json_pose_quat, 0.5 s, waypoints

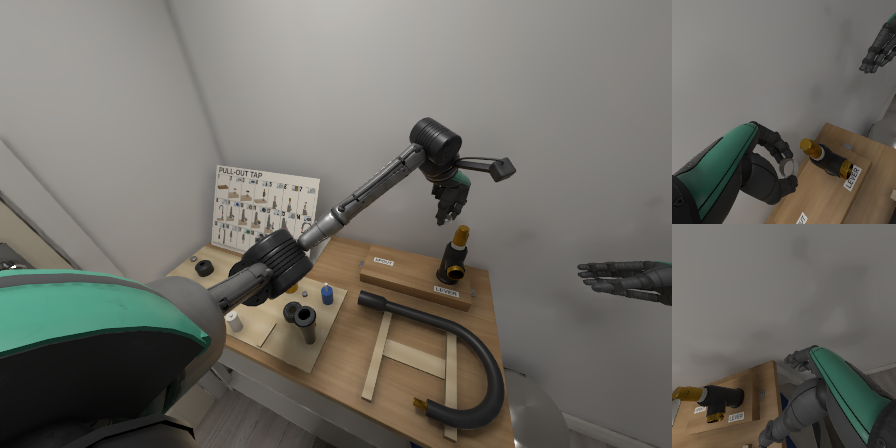R 624 -205 971, -8 86 -50, 91 -15 -40, 96, tips 15 -12 123, 21 106 124, 4 106 125, -13 107 122, -28 104 102. L 613 75 1034, 2 1 -100, -96 29 -2, 23, tips 15 -26 124, 24 -63 126, 6 -64 125, -10 -43 56, -22 -41 51. Base. Head 32 31. Camera 120 48 1339, 67 46 -59, 53 -84 -5
{"right": {"position": [0.624, -0.205, 0.971], "rotation": [0.438, -0.719, -0.484, -0.241], "gripper": 0.096, "thumb": [0.015, -0.012, 0.123], "index": [0.021, 0.106, 0.124], "middle": [0.004, 0.106, 0.125], "ring": [-0.013, 0.107, 0.122], "little": [-0.028, 0.104, 0.102]}, "left": {"position": [0.613, 0.075, 1.034], "rotation": [0.012, -0.597, 0.802, -0.001], "gripper": 0.023, "thumb": [0.015, -0.026, 0.124], "index": [0.024, -0.063, 0.126], "middle": [0.006, -0.064, 0.125], "ring": [-0.010, -0.043, 0.056], "little": [-0.022, -0.041, 0.051]}, "base": [0.000, 0.000, 0.000], "head": [0.566, 0.547]}

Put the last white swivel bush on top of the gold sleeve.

{"right": {"position": [0.624, -0.204, 0.971]}, "left": {"position": [0.629, 0.033, 1.028], "rotation": [0.002, -0.560, 0.828, -0.001], "gripper": 0.008, "thumb": [0.016, -0.041, 0.120], "index": [0.023, -0.055, 0.123], "middle": [0.006, -0.058, 0.123], "little": [-0.021, -0.041, 0.051]}}
